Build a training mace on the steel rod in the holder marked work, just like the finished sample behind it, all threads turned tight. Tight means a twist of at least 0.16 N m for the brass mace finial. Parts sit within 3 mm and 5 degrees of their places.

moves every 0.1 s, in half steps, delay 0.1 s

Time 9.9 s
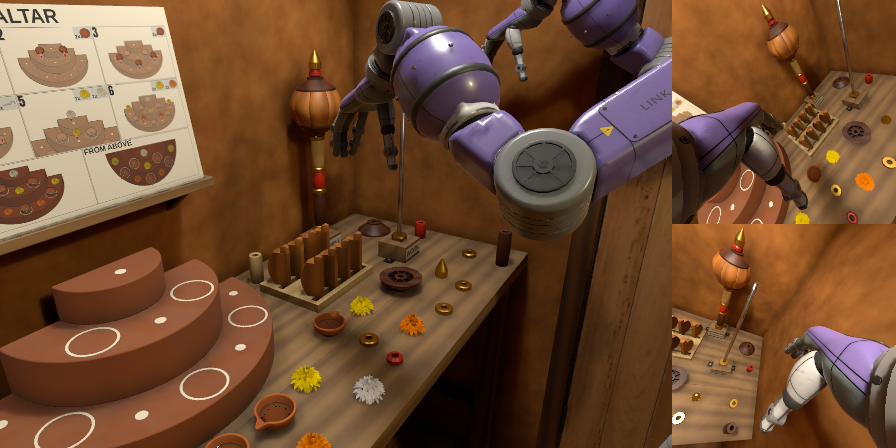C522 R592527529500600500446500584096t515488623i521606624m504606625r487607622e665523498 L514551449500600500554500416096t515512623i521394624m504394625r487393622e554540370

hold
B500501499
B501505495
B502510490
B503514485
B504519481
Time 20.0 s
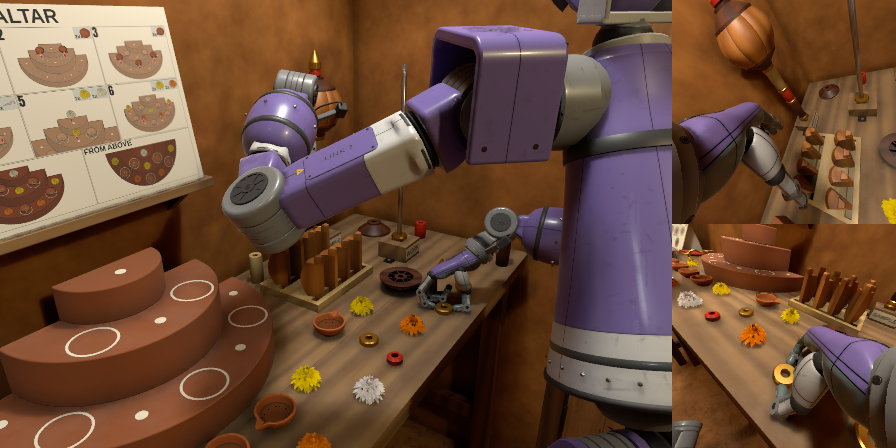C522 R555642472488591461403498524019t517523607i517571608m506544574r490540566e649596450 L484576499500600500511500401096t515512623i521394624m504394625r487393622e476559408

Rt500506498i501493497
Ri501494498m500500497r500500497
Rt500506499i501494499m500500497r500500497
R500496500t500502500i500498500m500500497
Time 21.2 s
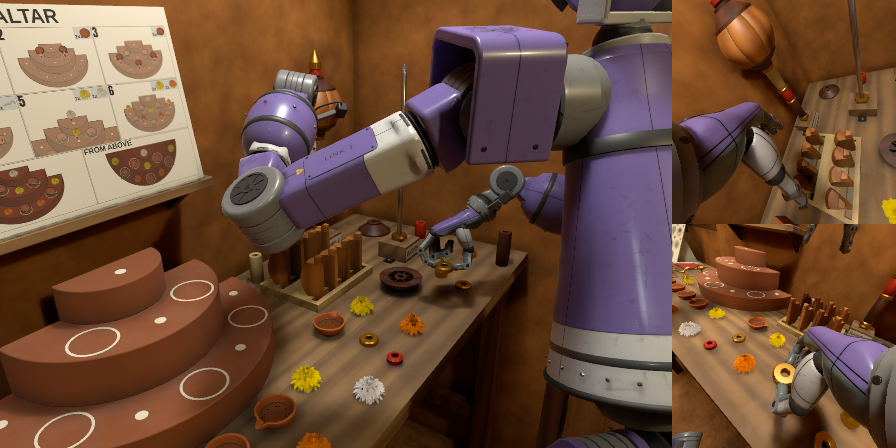C522 R555617478486592462404497528018t517524606i517570608m506545564r490542558e650592458 L484576499500600500511500401096t515512623i521394624m504394625r487393622e476559408

R497418577500516500500t501508497i501492497r500501499e485460554
R498420572500516500500e498448561
R501416569500516500500e499444559
R502412571500516500500e493448551
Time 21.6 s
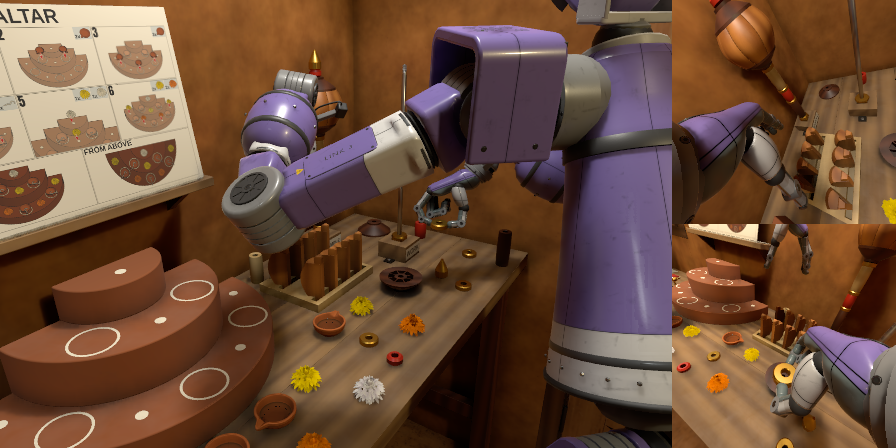C522 R555600494483591463408498539018t517524606i517570607m506545563r490543556e647583470 L484576499500600500511500401096t515512623i521394624m504394625r487393622e476559408

R501412566500516500500e487450546
R501408564501518501500e497434552
R502406559501518501500e499432548
R505404559500518500500e490434543
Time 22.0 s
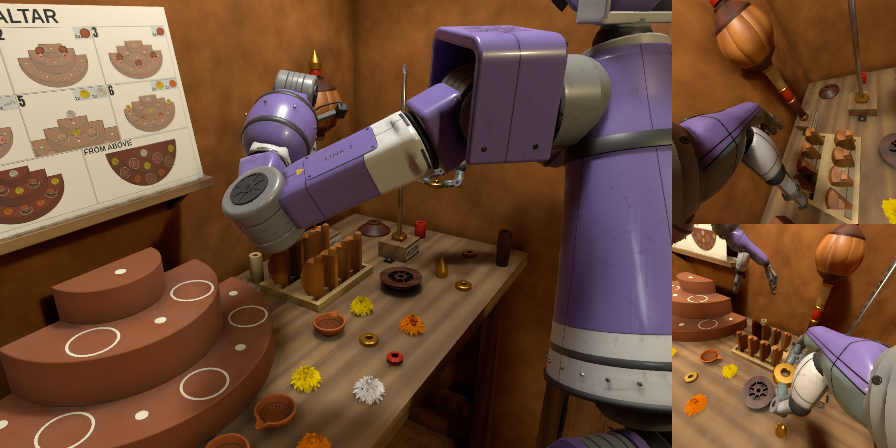C522 R555582508478592466413498550018t517524606i517570607m506545563r490543556e646571481 L484576499500600500511500401096t515512623i521394624m504394625r487393622e476559408

R502404554500516500500e481438535
R502404551500516500500e481436532
R503400549501516501500
R503402547500516500500
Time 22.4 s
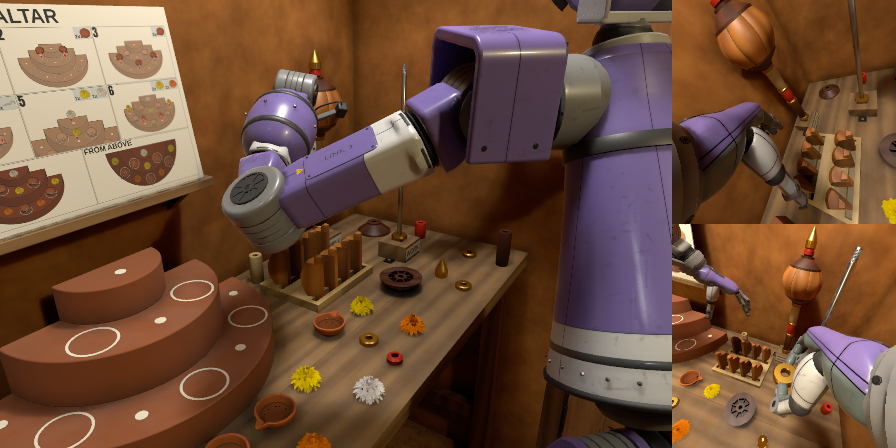C522 R556561520474591469420498560018t517524606i517570607m506545563r490543556e643557489 L484576499500600500511500401096t515512623i521394624m504394625r487393622e476559408

R504398542500518500500
R504398537500518500500
R505394535503518500500
R505394530503516500500
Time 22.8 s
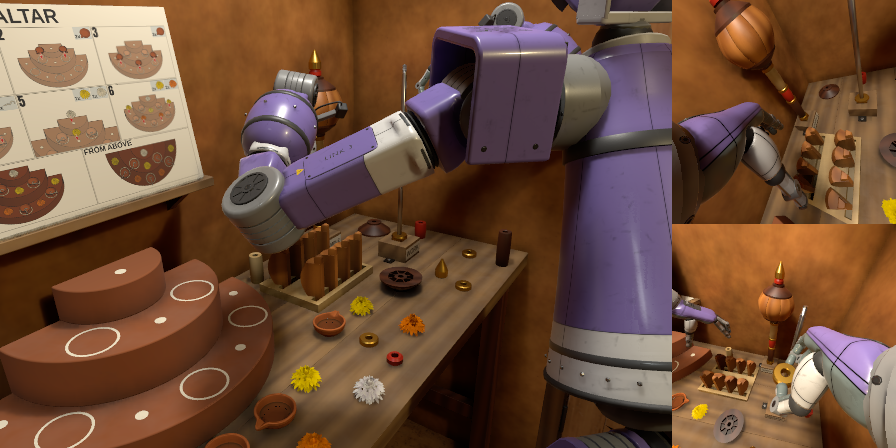C522 R557540529470591472428498570018t517524606i517570607m506545563r490543556e639542494 L484576499500600500511500401096t515512623i521394624m504394625r487393622e476559408

R505398524501516501500
R498412520500516500500
R474434525500516500500
R449460529500516500500
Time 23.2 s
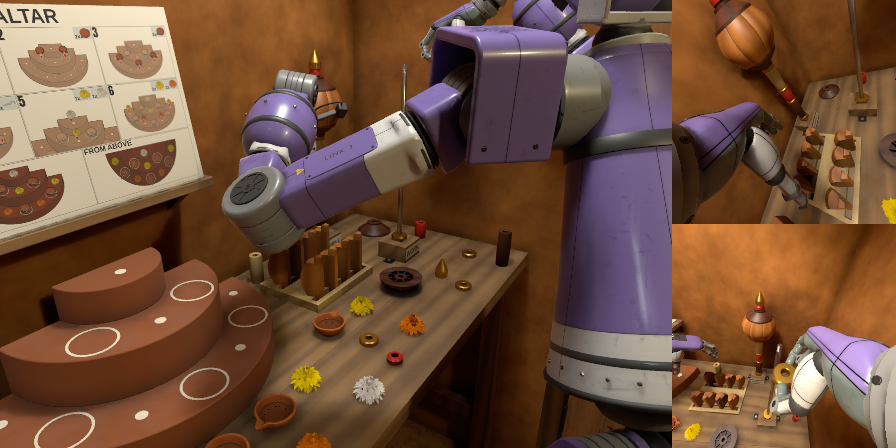C522 R557519535467591476437498578018t517524606i517570607m506545563r490543556e634525495 L484576499500600500511500401096t515512623i521394624m504394625r487393622e476559408

R429486532501516499500e450444483
R425506531503516500500e454448485
R446524523e471478490
R471534514501506501500e493498499
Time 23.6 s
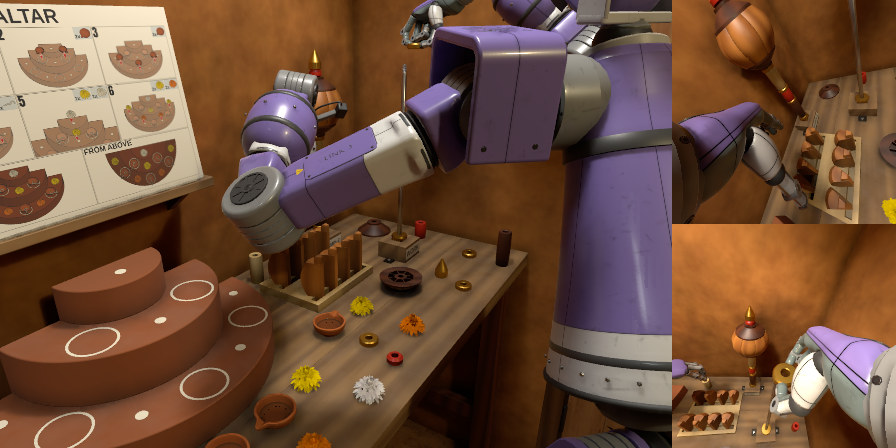C522 R544514541465592480446498584018t517524606i517570607m506545563r490543556e623513492 L484576499500600500511500401096t515512623i521394624m504394625r487393622e476559408

R489526509
R497510503
R499502499
hold
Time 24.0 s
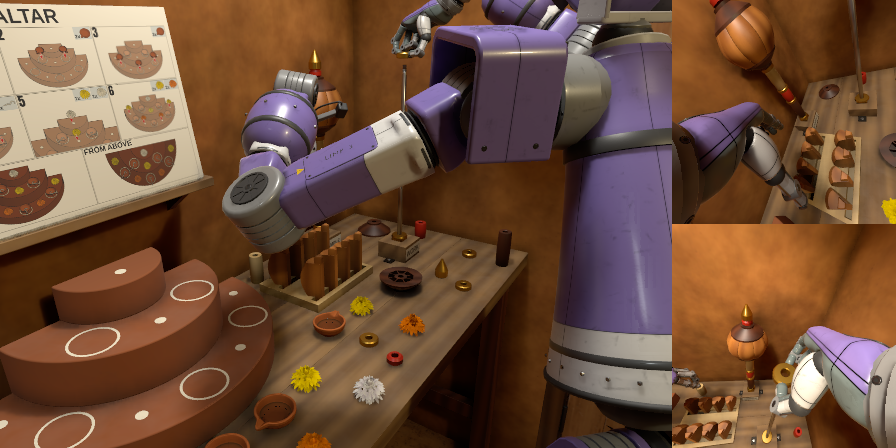C522 R540519543465592481448498585018t517524606i517570607m506545563r490543556e622512492 L484576499500600500511500401096t515512623i521394624m504394625r487393622e476559408

hold
hold
R503502500504500498500
R503506500508500494500
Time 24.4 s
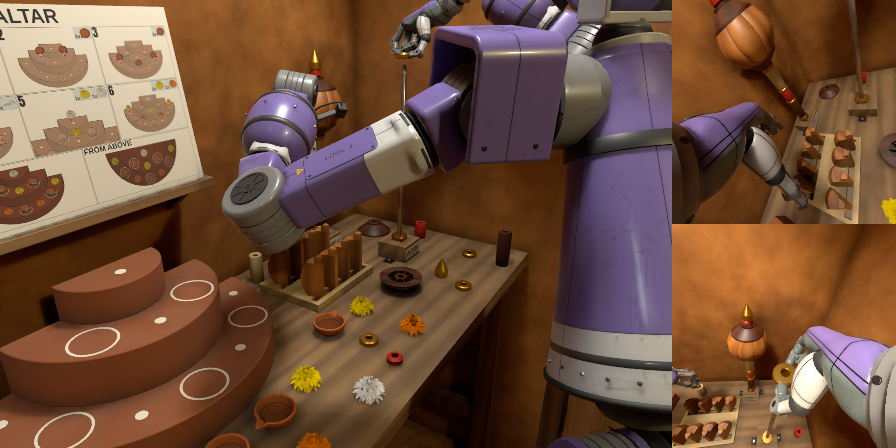C522 R540519543465592481448497585018t517524606i517570607m506545563r490543556e622513492 L484576499500600500511500401096t515512623i521394624m504394625r487393622e476559408

R503510500e511496502
R503510500503500497500e514494502
R504510501
R500510500
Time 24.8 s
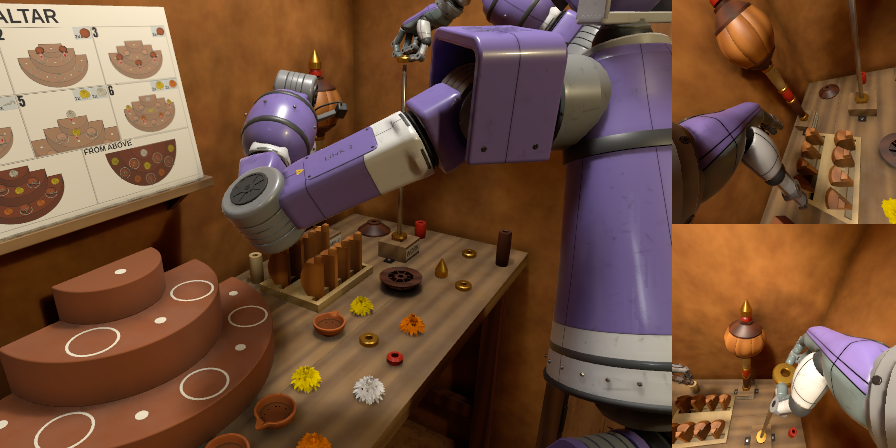C522 R541521543467593485448496585018t517524606i517570607m506545563r490543556e625512493 L484576499500600500511500401096t515512623i521394624m504394625r487393622e476559408

R499510499
R500512500
R501512501
R501510501
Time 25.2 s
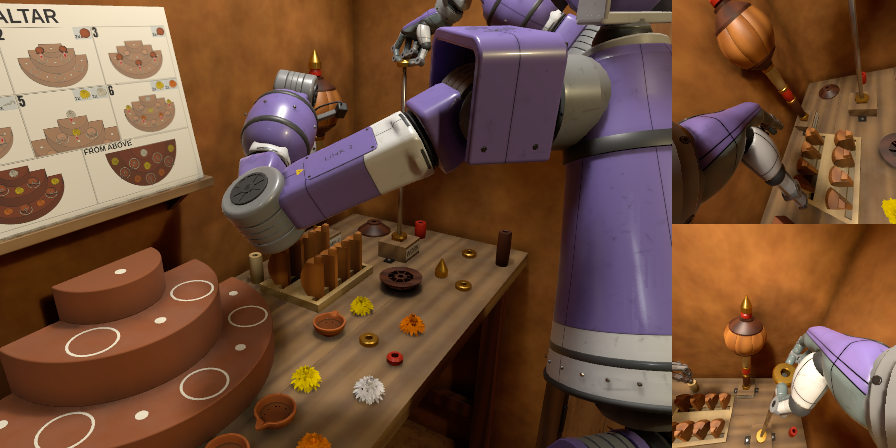C522 R541523543467593485448496585018t517524606i517570607m506545563r490543556e626514493 L484576499500600500511500401096t515512623i521394624m504394625r487393622e476559408

R500510500
R500510500
R500512500
R500510500
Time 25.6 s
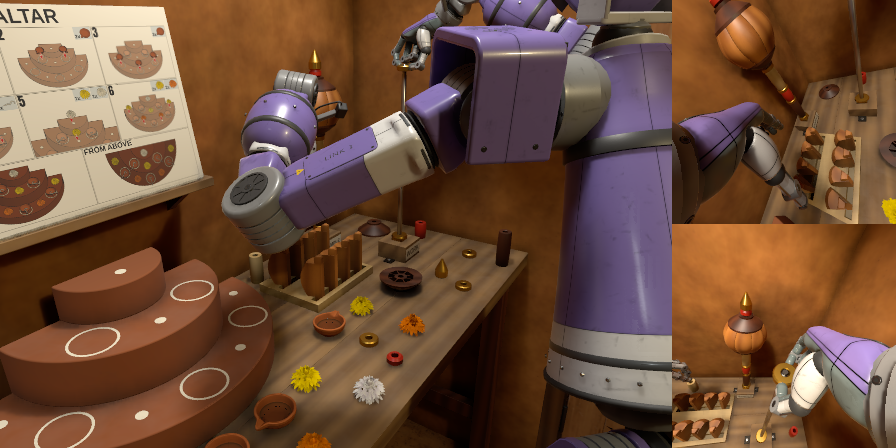C522 R541526544467593485448495585018t517524606i517570607m506545563r490543556e626516493 L484576499500600500511500401096t515512623i521394624m504394625r487393622e476559408

R500506500
R500502500
hold
hold
R500522500
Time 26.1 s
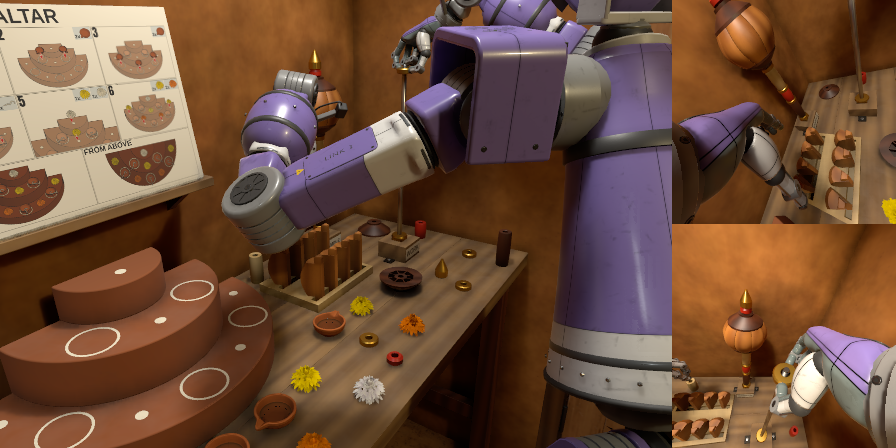C522 R541527544467593485448496585018t517524606i517570607m506545563r490543556e627517494 L484576499500600500511500401096t515512623i521394624m504394625r487393622e476559408

R500548500
R500576500
R500594500
R500604500
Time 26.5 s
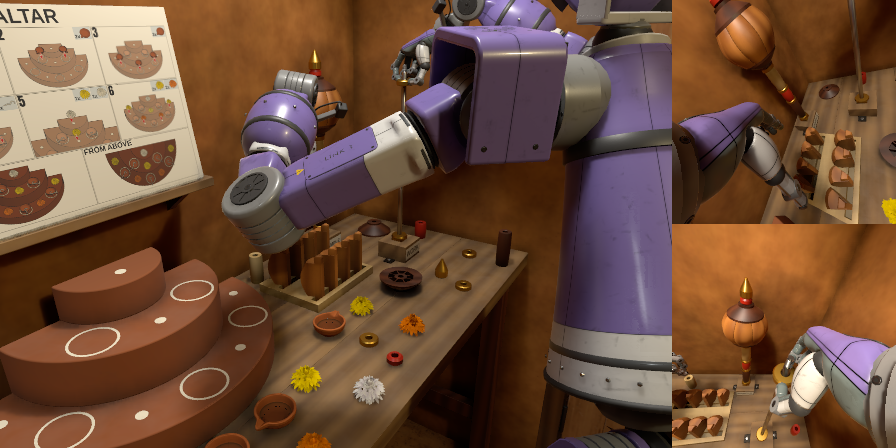C522 R541539543467593485448496585018t517524606i517570607m506545563r490543556e630527495 L484576499500600500511500401096t515512623i521394624m504394625r487393622e476559408

R500606500e521560498
R500606500e518556495
R500606500e512556493
R500608500
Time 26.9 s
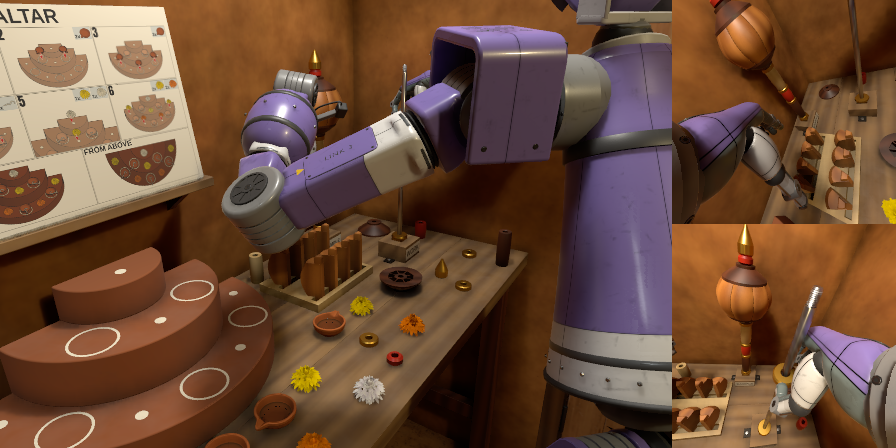C522 R541558544467593485448495585018t517524606i517570607m506545563r490543556e632536494 L484576499500600500511500401096t515512623i521394624m504394625r487393622e476559408

R500608500
R501610499
R500604500
R500608500
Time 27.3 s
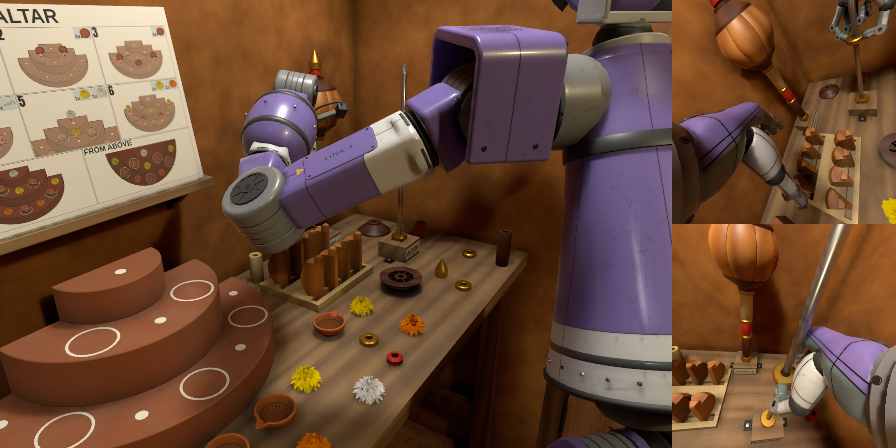C522 R541581543467593485448496585018t517524606i517570607m506545563r490543556e633548491 L484576499500600500511500401096t515512623i521394624m504394625r487393622e476559408

R500604500e494542483
R501608499e489540482
R500606500e482538478
R499602499e474536475
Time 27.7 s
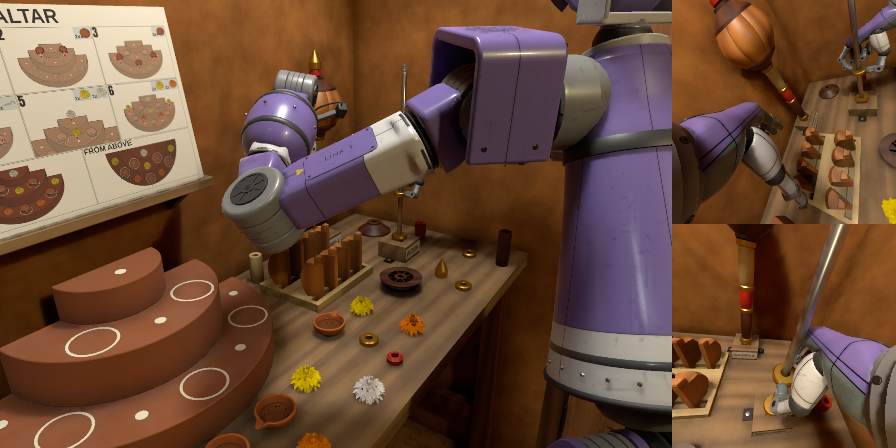C522 R541604543467593485448496585018t517524606i517570607m506545563r490543556e632558488 L484576499500600500511500401096t515512623i521394624m504394625r487393622e476559408

R499598499e471532475
R500574500e474522481
R500548500e480510489
R500524500e490502496
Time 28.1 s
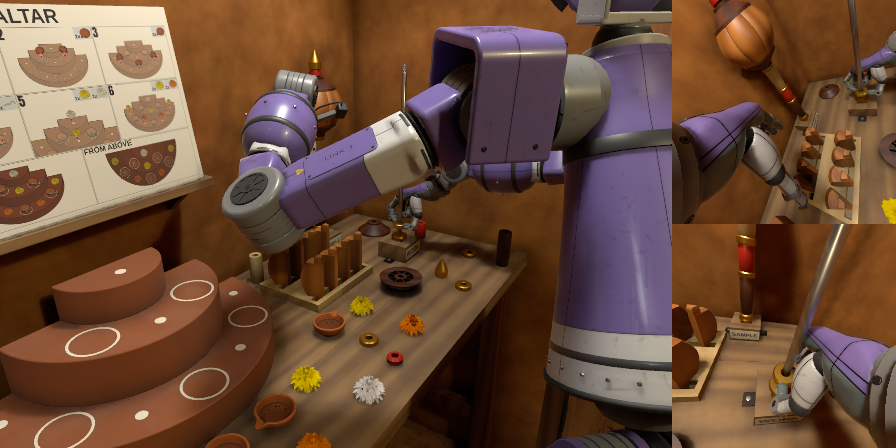C522 R541624543467593485448496585018t517524606i517570607m506545563r490543556e626565483 L484576499500600500511500401096t515512623i521394624m504394625r487393622e476559408

Re496500499
hold
R500498500501500499500
hold
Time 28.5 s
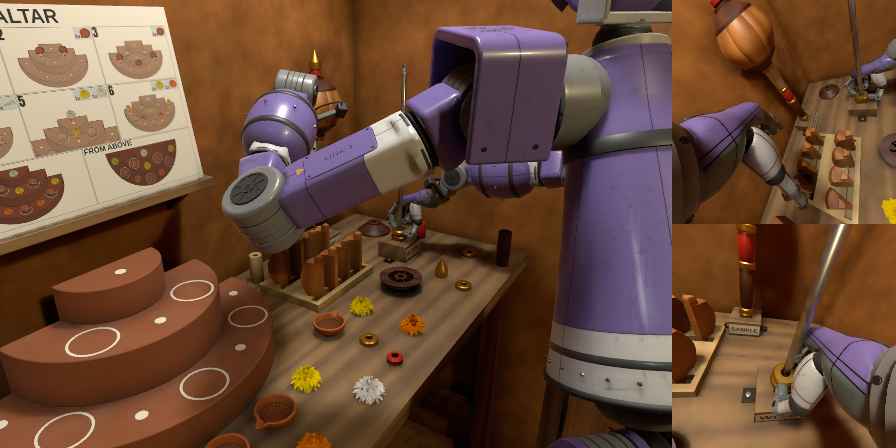C522 R541627543467593485448496585018t517524606i517570607m506545563r490543556e624565482 L484576499500600500511500401096t515512623i521394624m504394625r487393622e476559408

hold
R500500500t500506499i501494498
R500502500t500502500i500498500
Rt500499500i500501500e500494503
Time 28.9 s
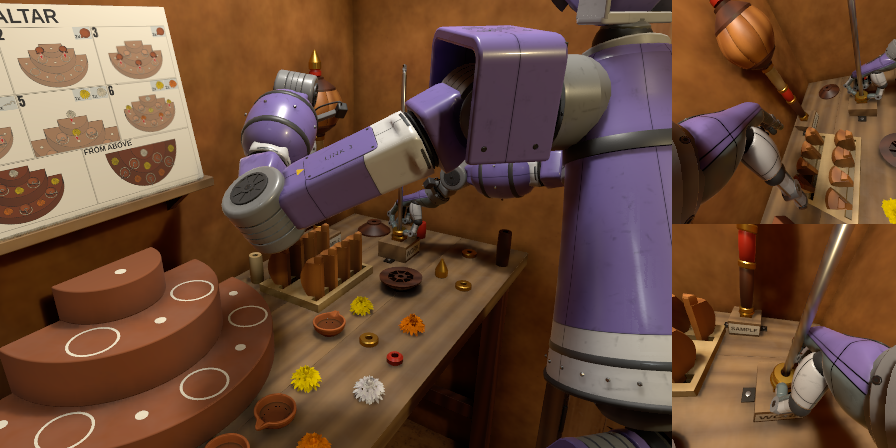C522 R541627543468594485448495585018t517524606i517570607m506545563r490543556e624565482 L484576499500600500511500401096t515512623i521394624m504394625r487393622e476559408

Rt500499500
Rt500498499i500502499
Rt500497500i500502500
Rt499494500i499506500m500499502r500499502
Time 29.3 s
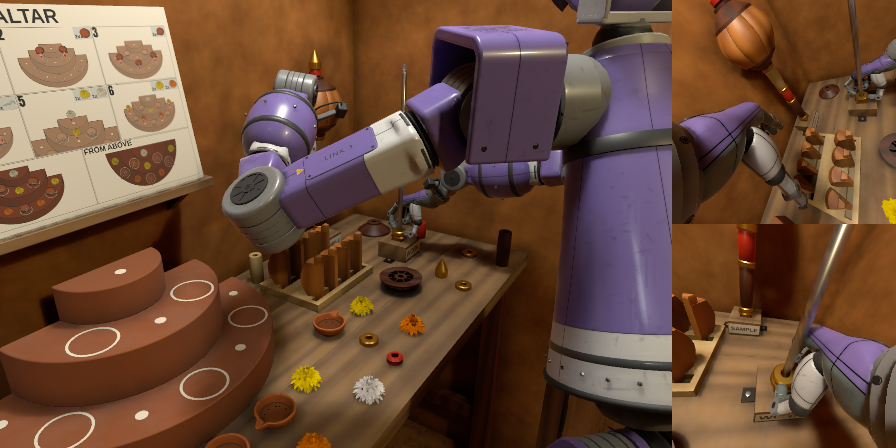C522 R541627543468593485448495585021t517523606i517572608m506545563r490543556e624564483 L484576499500600500511500401096t515512623i521394624m504394625r487393622e476559408

R503498503t499494501i499506500m500499505r500499505
R517490511m500498507r500499505
R535480521m500499507r500499506
R555470526499502501500m500500506r500499505
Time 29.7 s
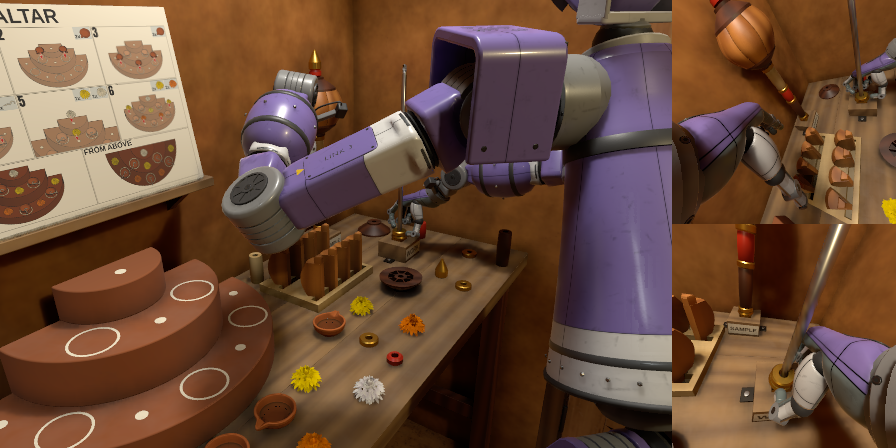C522 R542626544468594485448495585030t516516607i516578607m506544568r490542560e625564483 L484576499500600500511500401096t515512623i521394624m504394625r487393622e476559408

R566462523499506504500r500499504
R566462494495514509500
R561466458491522516500
R566472444488528519500r500500501e619526475
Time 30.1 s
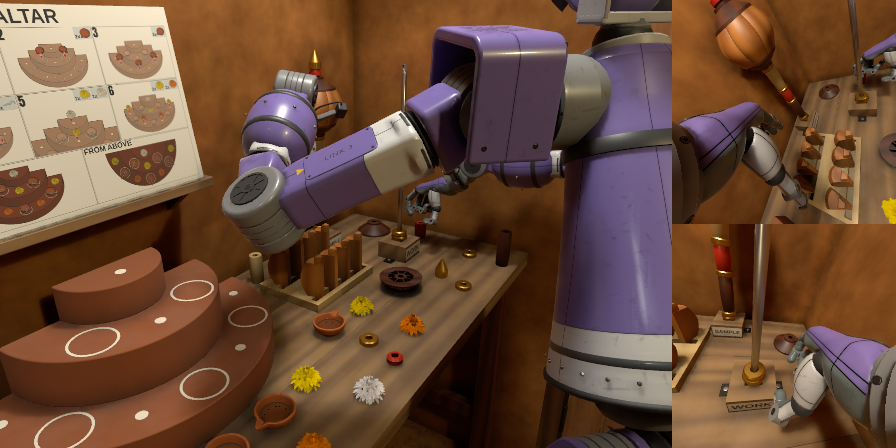C522 R554619547464592486453495588030t516516607i516578607m506544574r490540565e640564485 L484576499500600500511500401096t515512623i521394624m504394625r487393622e476559408

R577476446488530522500e615526462
R581478455489528520500e605526453
R585482459489528520500e599526444
R591484462491530522500e597522437
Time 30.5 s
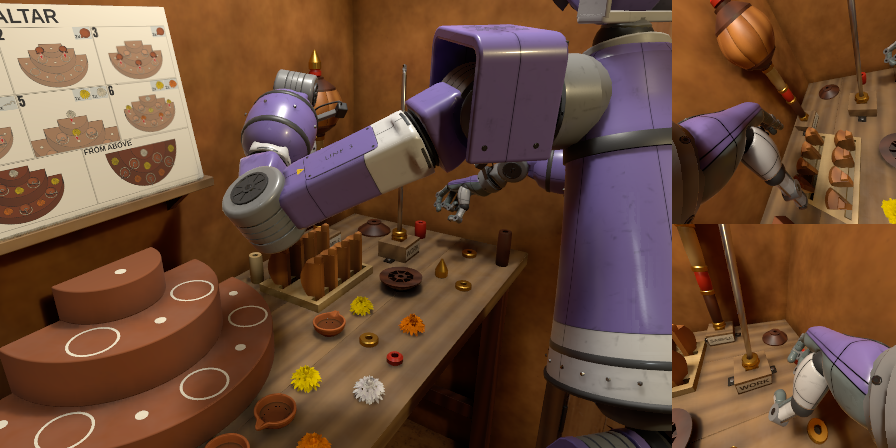C522 R569613537449585489473496596030t516516607i516578607m506544574r490540566e664569478 L484576499500600500511500401096t515512623i521394624m504394625r487393622e476559408

R592486466494528521500
R594488470495528523500
R595488471495530523500
R594488473496530521500
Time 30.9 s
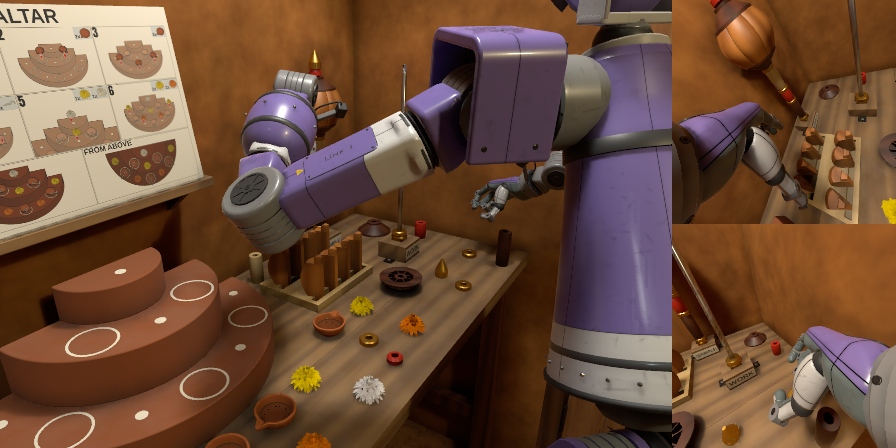C522 R588609530435576498495498600030t516516607i516578607m506544574r490540566e684573463 L484576499500600500511500401096t515512623i521394624m504394625r487393622e476559408

R591494476499528521500
R579516480501526520500
R558540485501522517500
R528552493e499522458
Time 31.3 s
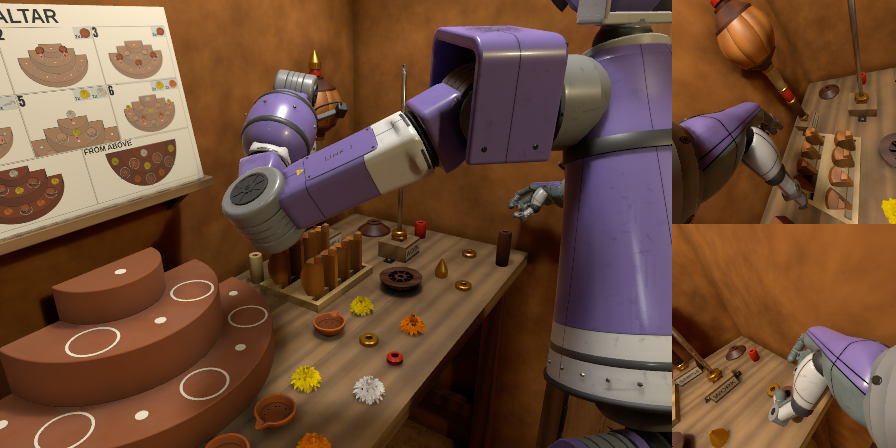C522 R607608525425565512515500599030t516516607i516578607m506544574r490540566e696574446 L484576499500600500511500401096t515512623i521394624m504394625r487393622e476559408

R504552498500506503500e485522481
R494534500
hold
R500502500500500500500
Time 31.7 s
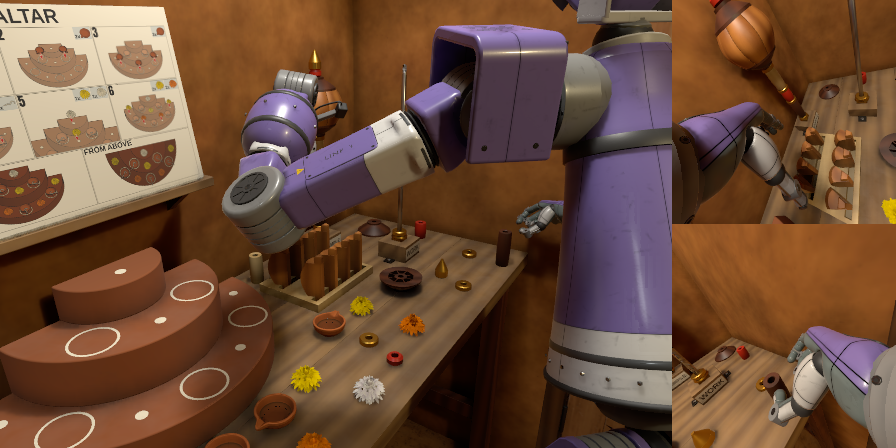C522 R610617524423562517521500598030t516516607i516578607m506544574r490540566e695578440 L484576499500600500511500401096t515512623i521394624m504394625r487393622e476559408

hold
hold
hold
R489518503t500503499i500498500
R479538508i501497500r500500499
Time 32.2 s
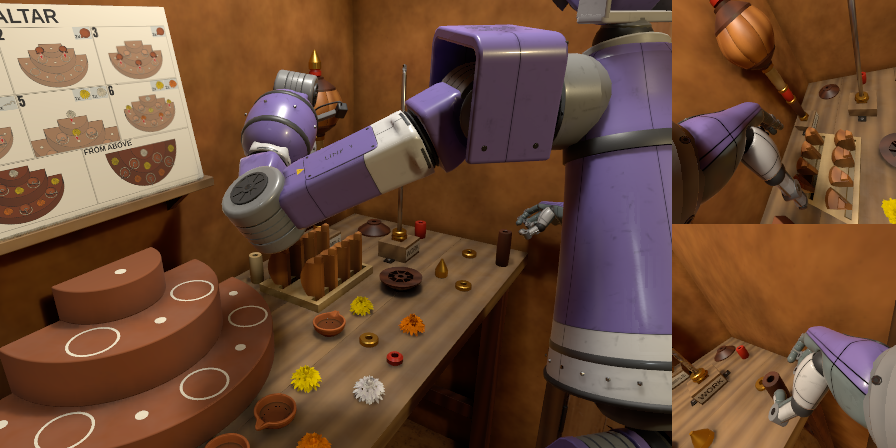C522 R610617524423562517521500598030t516516607i516578607m506544574r490540566e695578440 L484576499500600500511500401096t515512623i521394624m504394625r487393622e476559408

R473546508i500498500r500499500
R472544507t500502500i500499500r500499500
R473540505t500505499i500496499m500500499r500500499
R477534504t500501500i500499500m500500501r500501500
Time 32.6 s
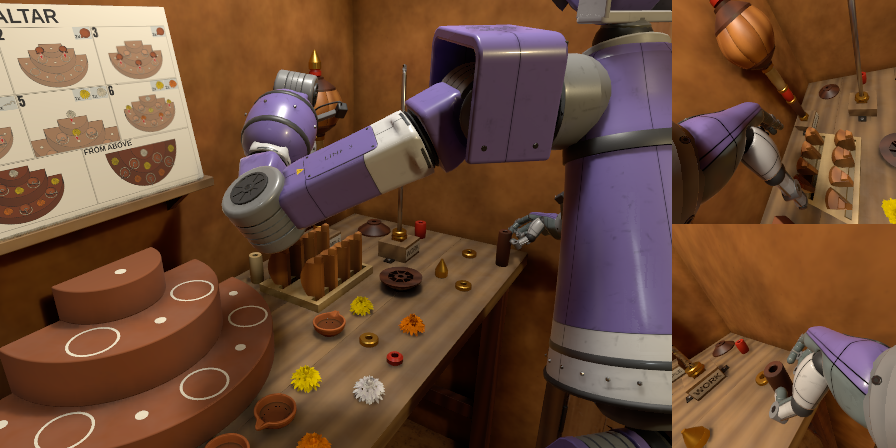C522 R604626526423562517521500598026t516519606i516576607m506544574r490540566e688584440 L484576499500600500511500401096t515512623i521394624m504394625r487393622e476559408

R487520502t500503499i500496499m500500499r500501499
Rt500498500i500499500m500500501r500500501
Rt500499501i500500501
hold
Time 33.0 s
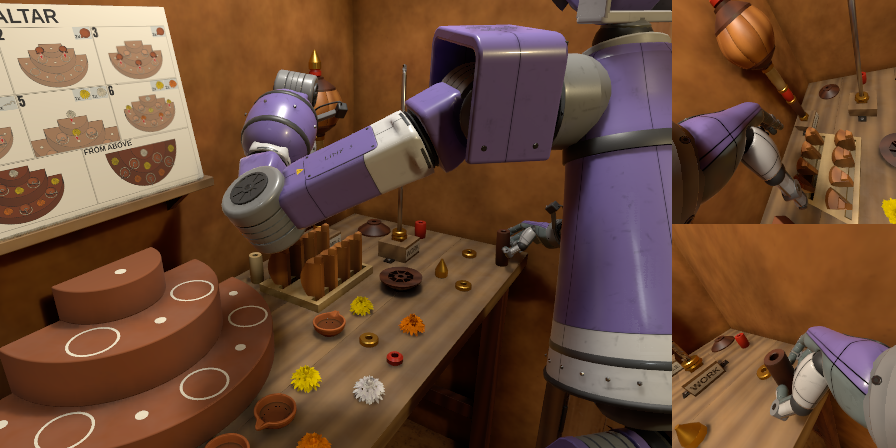C522 R601630526423562517521500598022t516521606i517573607m506544574r490540566e684587440 L484576499500600500511500401096t515512623i521394624m504394625r487393622e476559408

Rt500500501i500498501
R499502501t501506500i501492500
Rt501510500i501492500
R500502500t501504499i501498499m500500499r500500499
Rt500504498i500497497m500500497r500500497
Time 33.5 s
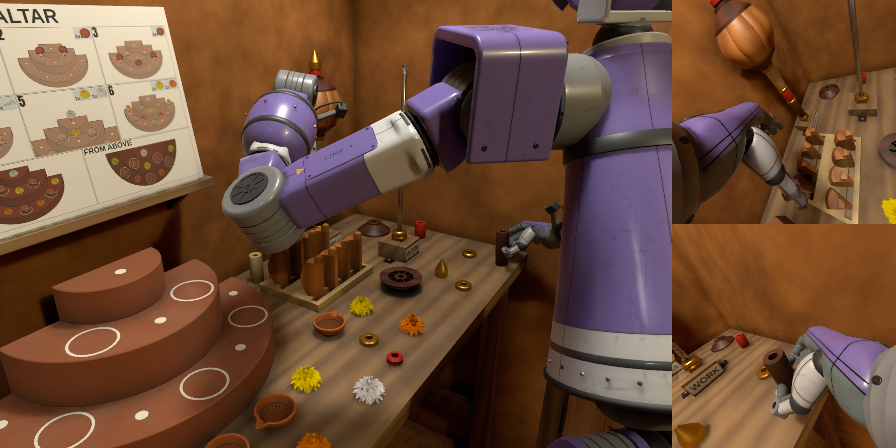C522 R601631526423562517521500598016t517525607i517568609m506544574r490540566e684587441 L484576499500600500511500401096t515512623i521394624m504394625r487393622e476559408

Rt500507497i501493496
Rm500500497r500500497
Rt501508497i501492497m500500497r500500497
Rm500500497r500500497
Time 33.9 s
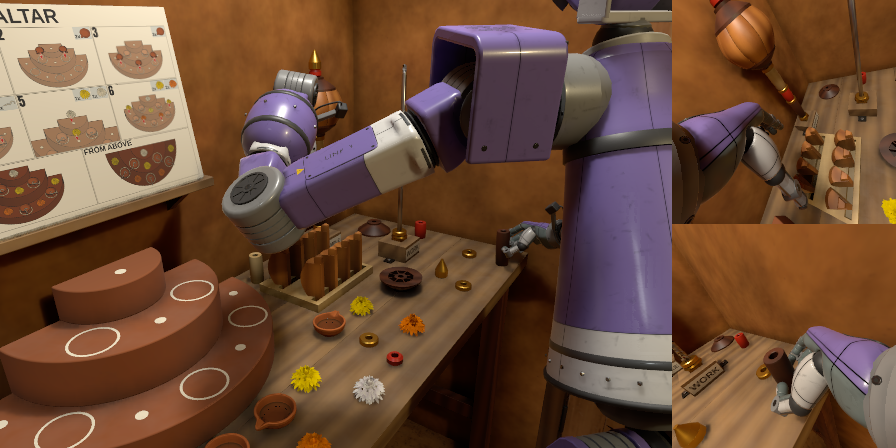C522 R601631526423562517521500598016t517525606i517569607m506544571r490540563e684587440 L484576499500600500511500401096t515512623i521394624m504394625r487393622e476559408

R500496500t501508497i502491497m500500497r500500497
R500476500m500500497r500501497
R499450501
R496422502m500500497r500501498e525474520
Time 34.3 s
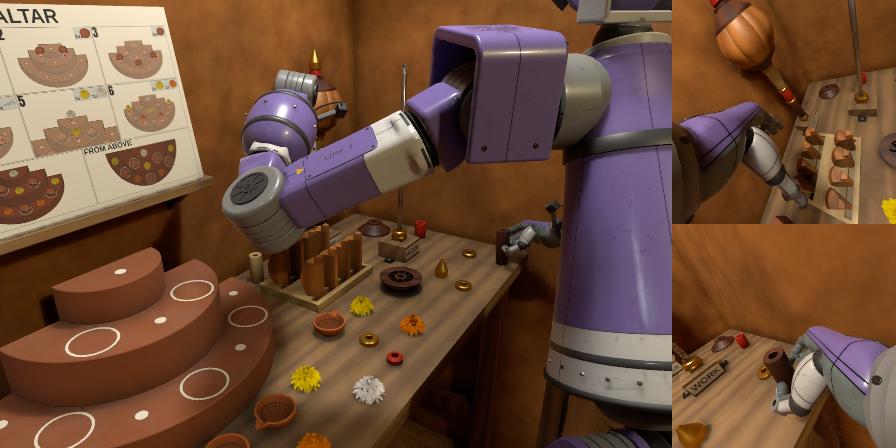C522 R601629526423562517521500598016t517526606i518568608m506544567r490541559e684586441 L484576499500600500511500401096t515512623i521394624m504394625r487393622e476559408

R487402502500498500500e526468530
R470394502500496500500m500501497r500501498e513472539
R455400504500494500500e493482546
R441402508500492500500e478486556
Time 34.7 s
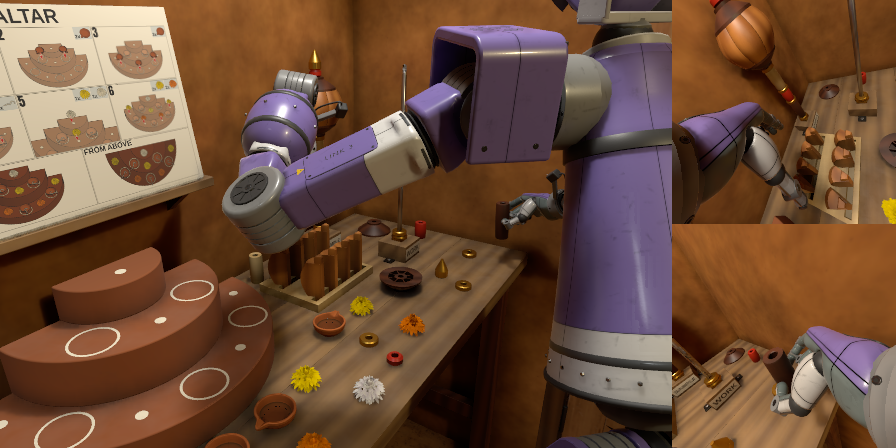C522 R599610527423562516521500598016t517525606i518568608m506544564r490542557e688581446 L484576499500600500511500401096t515512623i521394624m504394625r487393622e476559408

R435406508500492500500e467488562
R434408509500492500500e458484565
R437404509500490500500
R441404510500490500500
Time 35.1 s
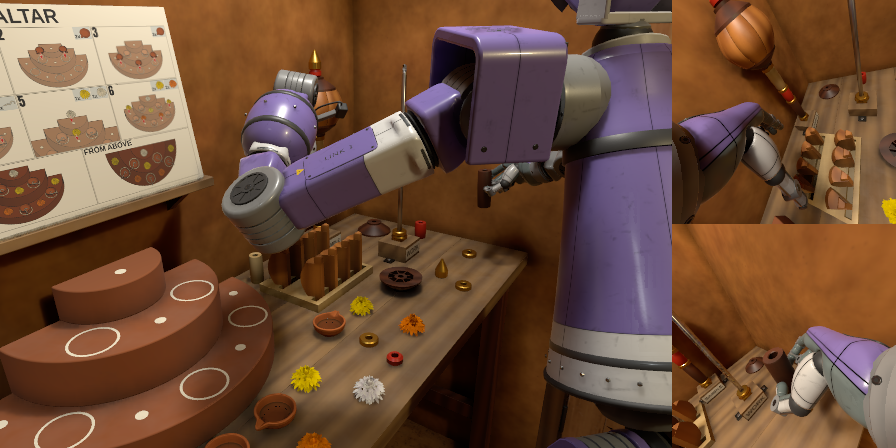C522 R585590528422562512515500599016t517525606i518568608m506545563r490542556e682578459 L484576499500600500511500401096t515512623i521394624m504394625r487393622e476559408

R444404510500490500500
R447398513500492500500
R452400513500492500500e453454562
R455398513501492501500e454446561
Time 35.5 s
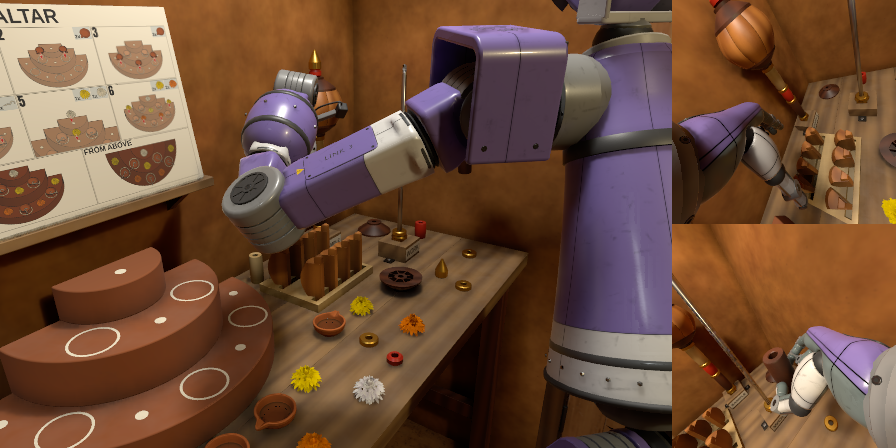C522 R573569530422562507509500600016t517525606i518568608m506545563r490542556e671572473 L484576499500600500511500401096t515512623i521394624m504394625r487393622e476559408

R457394514501492501500e452440557
R461396515500492500500
R464394515500492500500
R468390517500492500500
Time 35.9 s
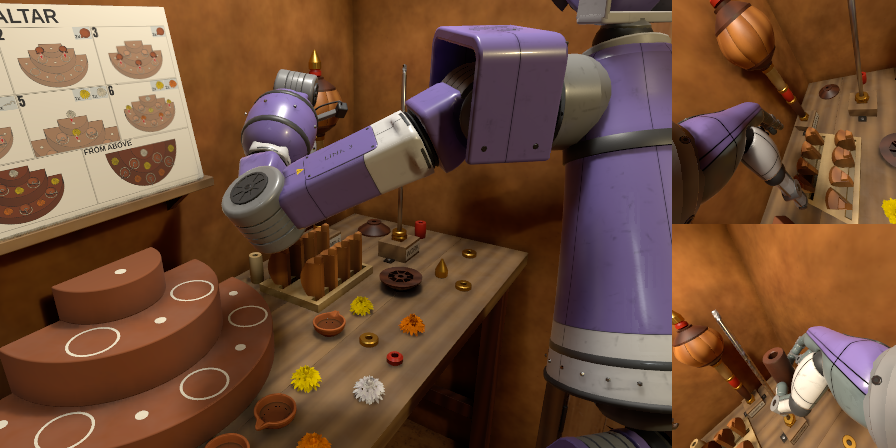C522 R563545534421562501502500600016t517525606i518568608m506545563r490542556e658556487 L484576499500600500511500401096t515512623i521394624m504394625r487393622e476559408

R474392516500492500500
R481390518500492500500
R485388519501492501500e468416525
R491392519501492501500
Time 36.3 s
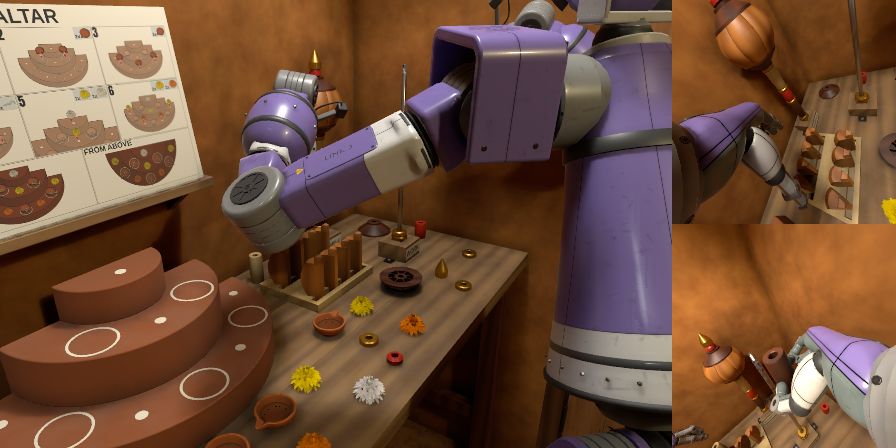C522 R558525536421562497496500600016t517525606i518568608m506545563r490542556e651545492 L484576499500600500511500401096t515512623i521394624m504394625r487393622e476559408

R492406517500492500500
R474432519500492500500
R448458520500492500500
R428486518500494500500
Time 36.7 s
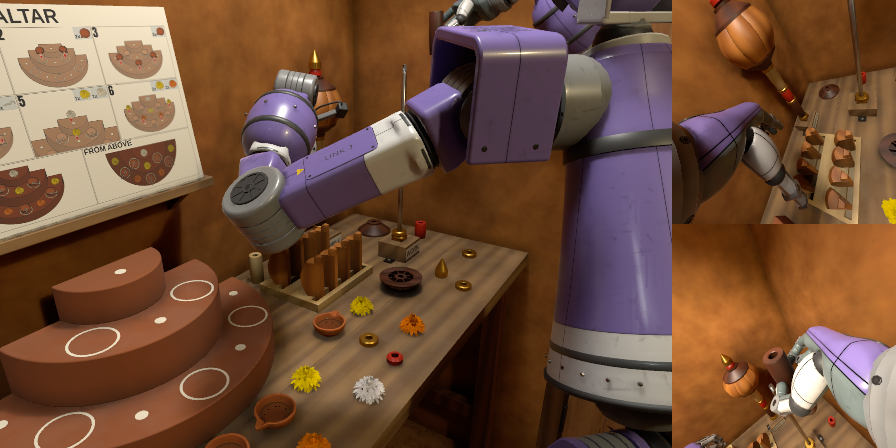C522 R555505540422562492490500599016t517525606i518568608m506545563r490542556e644529495 L484576499500600500511500401096t515512623i521394624m504394625r487393622e476559408

R420504515501494501500
R438524511
R466536507
R489528503
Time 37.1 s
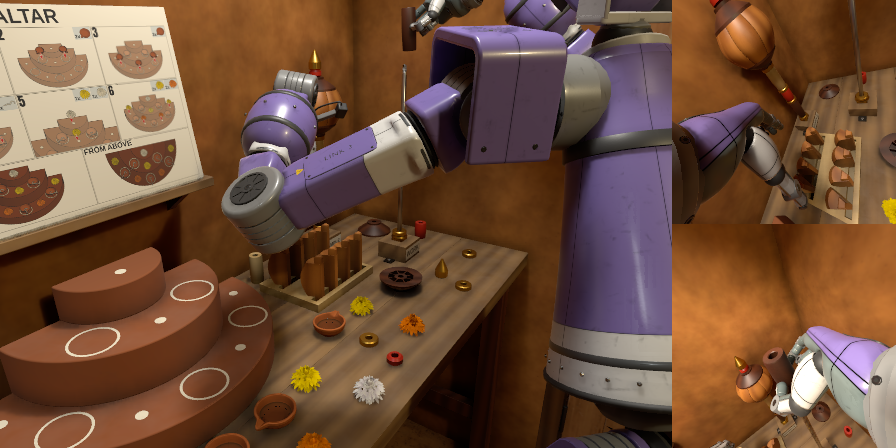C522 R540505543422562488485500599016t517525606i518568608m506545563r490542556e632524495 L484576499500600500511500401096t515512623i521394624m504394625r487393622e476559408

hold
hold
hold
hold
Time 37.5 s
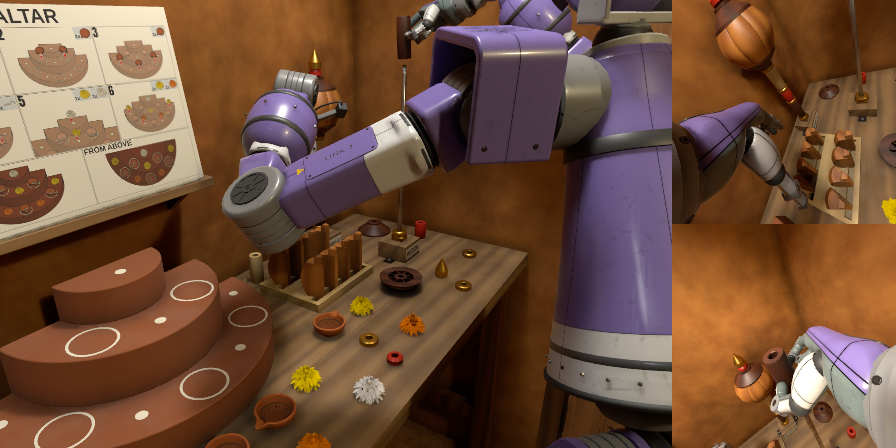C522 R539508544422561488485500599016t517525606i518568608m506545563r490542556e631527495 L484576499500600500511500401096t515512623i521394624m504394625r487393622e476559408

hold
R503502500500498503500
R504506498497498509500
R506510500496500510500
R504512501499500507500
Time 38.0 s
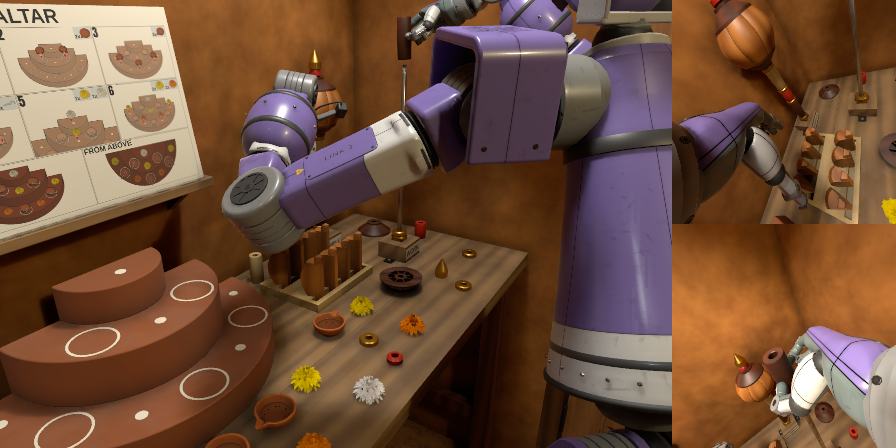C522 R539509543420559487485500599016t517525606i518568608m506545563r490542556e632529495 L484576499500600500511500401096t515512623i521394624m504394625r487393622e476559408

R501512501
R500512500
R499512499499500501500
R499512499
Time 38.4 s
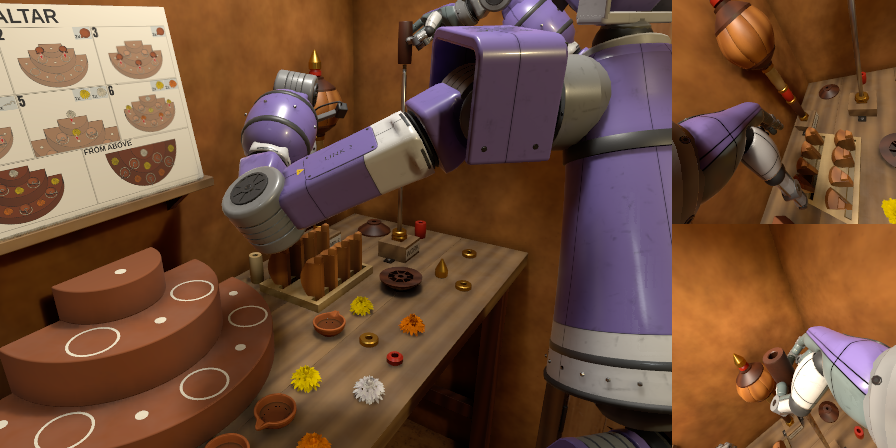C522 R540511544419557487485500599016t517525606i518568608m506545563r490542556e633532495 L484576499500600500511500401096t515512623i521394624m504394625r487393622e476559408

R500512500500500500500
R500512500
R500510500
R500510500
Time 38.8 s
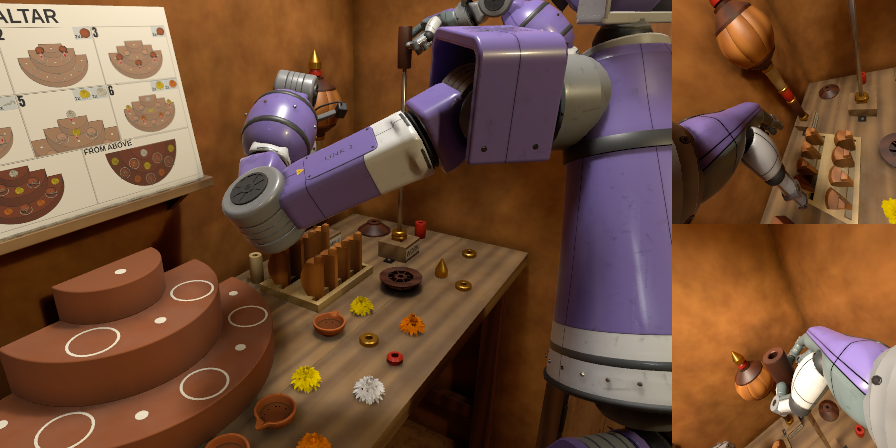C522 R539514544418556487485500599016t517525606i518568608m506545563r490542556e634534495 L484576499500600500511500401096t515512623i521394624m504394625r487393622e476559408

R500510500
R500512500
R501510499
hold
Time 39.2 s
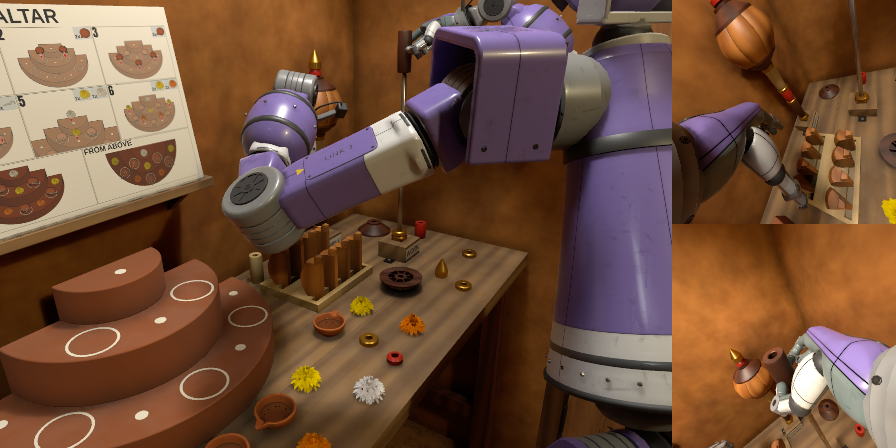C522 R539516543418556487485500599016t517525606i518568608m506545563r490542556e634536494 L484576499500600500511500401096t515512623i521394624m504394625r487393622e476559408

hold
hold
R501524501e510512498
R501554501e515532495
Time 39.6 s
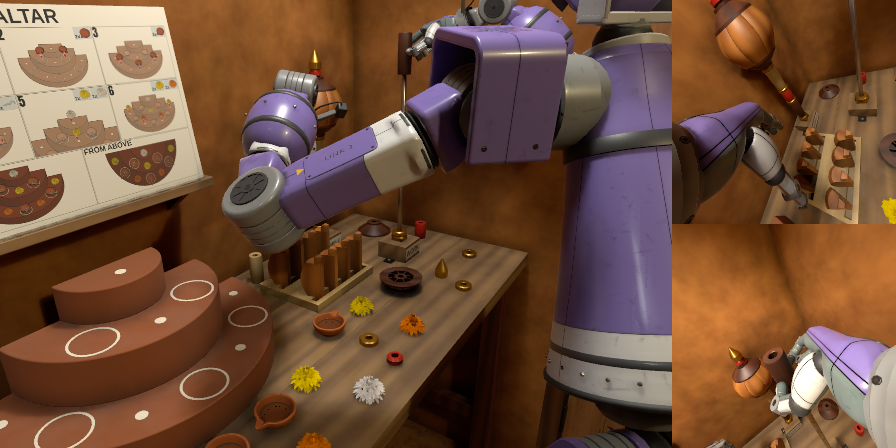C522 R540517543418556487485500599016t517525606i518568608m506545563r490542556e634536494 L484576499500600500511500401096t515512623i521394624m504394625r487393622e476559408

R500584500e518556489
R499604499e516568485
R500614500e519572480
R500616500e518570475
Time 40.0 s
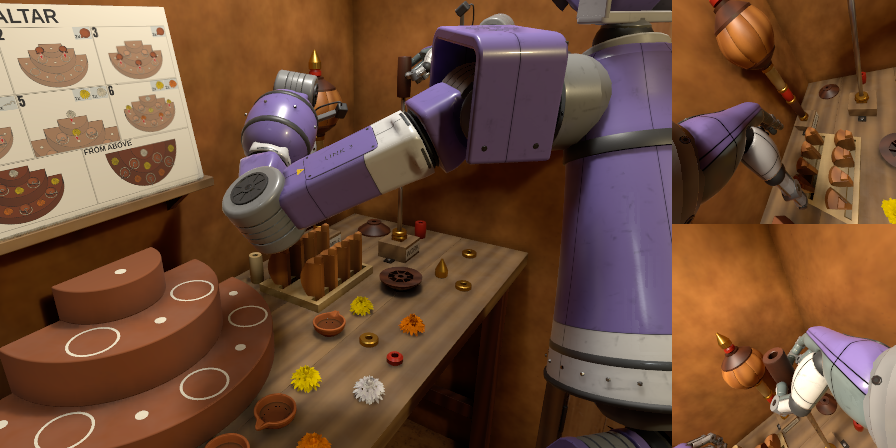C522 R540532543418556487485500599016t517525606i518568608m506545563r490542556e638546492 L484576499500600500511500401096t515512623i521394624m504394625r487393622e476559408

R500614500e515564475
R500620500e513562471
R500616500e510558471
R501614499e508552471
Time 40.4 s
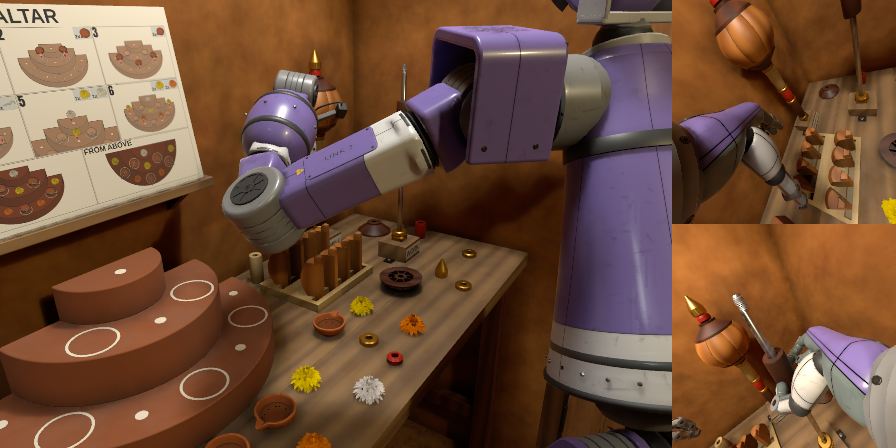C522 R540557543418556487485500599016t517525606i518568608m506545563r490542556e641561487 L484576499500600500511500401096t515512623i521394624m504394625r487393622e476559408

R501618499
R500614500
R500616500
R500612500
